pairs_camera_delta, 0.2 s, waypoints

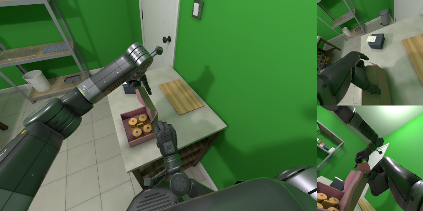R -12 86 536, -30 -47 83, -10 -85 -52, 0, tips 21 44 80, 17 48 125, 6 44 74, -10 40 66, -22 38 60. L -81 -87 621, 21 65 73, 67 45 -59, 72, tips 15 13 123, 15 -106 123, 6 -44 74, -10 -40 66, -22 -39 60. Base. Head -15 49. Camera 648, 0 -66 -75

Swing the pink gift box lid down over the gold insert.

R: position x=-3 y=-8 z=+7 rotation rx=-0.5 ry=+0.3 rz=+0.4 thumb thumb_x=+0 thumb_y=+0 thumb_z=+0 index index_x=+0 index_y=-1 index_z=-1 middle middle_x=+0 middle_y=+0 middle_z=+0 ring ring_x=+0 ring_y=+0 ring_z=+0 little little_x=+0 little_y=+0 little_z=+0 | L: position x=+5 y=+10 z=+11 grip=-1 index index_x=+0 index_y=+0 index_z=+0 middle middle_x=+0 middle_y=+0 middle_z=+0 ring ring_x=+0 ring_y=+0 ring_z=-1 little little_x=+0 little_y=+0 little_z=+0 | base forward=+0 left=+0 turn_left=+0.0
